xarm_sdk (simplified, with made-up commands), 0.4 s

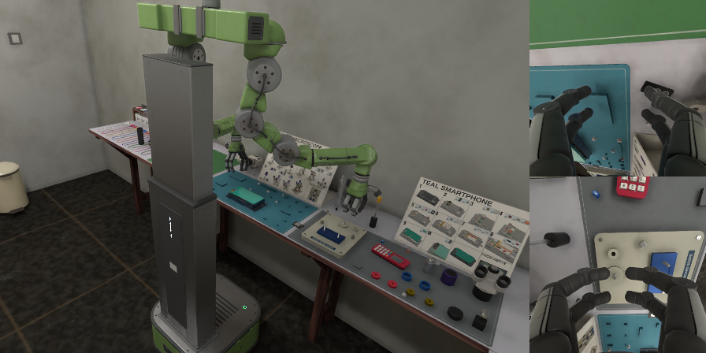R 361 -492 102, 0 1 -100, -100 0 0, 18, tips 19 -17 131, 18 17 131, -18 17 130, -18 -17 131. L 419 219 27, -16 -26 -95, 99 -11 -13, 74, tips 19 45 147, 18 -46 147, -18 -46 147, -18 46 147. Base. Camera -775 -905 807, 71 55 -45, 64 -76 7
right.set_servo_cartesian([361.1, -492.2, 102.3, -179.7, 0.3, -90.0])
right.set_gripper_position(123)
right.move_thumb(18.7, -16.9, 130.9)
right.move_index(18.4, 17.3, 130.6)
right.move_middle(-18.4, 17.3, 130.5)
right.move_ring(-18.4, -17.4, 130.5)
left.set_servo_cartesian([419.0, 219.0, 27.1, -172.1, 15.9, 85.8])
left.set_gripper_position(501)
left.move_thumb(18.8, 44.8, 146.8)
left.move_index(18.4, -45.6, 146.6)
left.move_middle(-18.4, -45.9, 146.6)
left.move_ring(-18.4, 45.6, 146.8)
base.move(0.0, 0.0, 0.0)

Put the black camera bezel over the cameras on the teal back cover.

right.set_servo_cartesian([361.5, -491.7, 102.4, -179.8, 0.3, -90.0])
right.move_index(18.4, 17.4, 130.6)
right.move_middle(-18.4, 17.4, 130.4)
right.move_ring(-18.4, -17.9, 131.1)
left.set_servo_cartesian([416.9, 220.6, 38.3, -171.3, 15.9, 86.0])
left.set_gripper_position(508)
left.move_thumb(19.6, 45.8, 146.8)
left.move_index(18.4, -46.5, 146.2)
left.move_middle(-18.4, -46.2, 146.6)
left.move_ring(-18.4, 45.6, 146.4)
base.move(-0.1, 0.0, 0.0)
